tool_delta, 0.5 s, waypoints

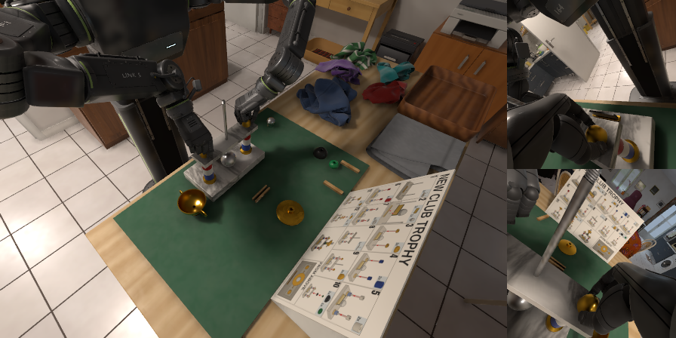R -119 482 428, -1 100 4, 68 3 -73, 11, tips 12 24 104, 12 57 106, 6 38 53, -9 36 47, -19 36 42. L -7 480 554, 1 100 0, 99 -1 14, 11, tips 14 -23 104, 13 -56 105, 6 -37 53, -9 -36 47, -18 -35 43. Base. Camera 657, 2 79 61, 100 -3 0

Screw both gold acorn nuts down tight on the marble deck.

R498501498497498536489t505518494i504480493m500500500r500499501l500500500 L501500499501500535489t499482495i502518494m500500500r500501501l500500500 B500500500
